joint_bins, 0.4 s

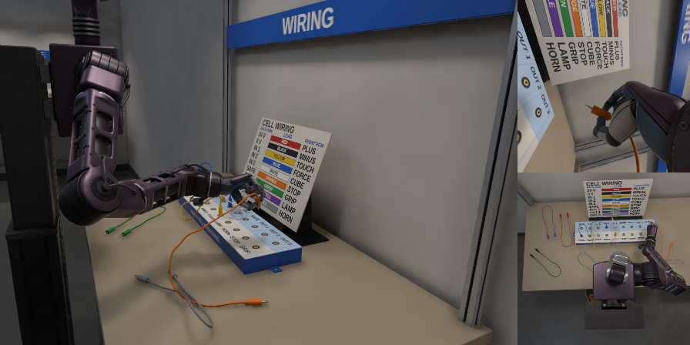R joints -21 46 -17 128 -46 -55 45, 415 -302 165, 57 -58 -58, 81 28 51, 2, tips 15 28 90, 16 47 91, 5 37 53, -8 36 47, -18 36 42. Torso joints 781. Base. Camera -1 -1114 481, 43 87 -25, 90 -44 3

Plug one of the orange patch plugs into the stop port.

144 142 92 122 137 139 75 0 128 129 126 128 127 127 128 128 128 128 128 128 128 128 128 128 128 128 128
